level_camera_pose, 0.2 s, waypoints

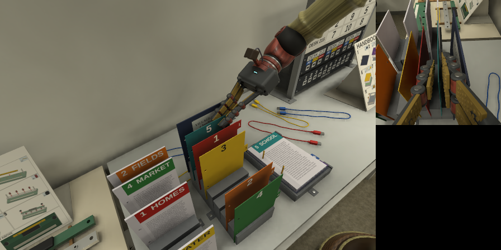R 44 352 413, -73 51 -45, -52 0 85, 12. Base. Camera 630, -10 65 75, 99 15 0
R511588353427551455448500585012 B500500500

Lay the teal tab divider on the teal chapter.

R511588353427552455448500585000 B500499500
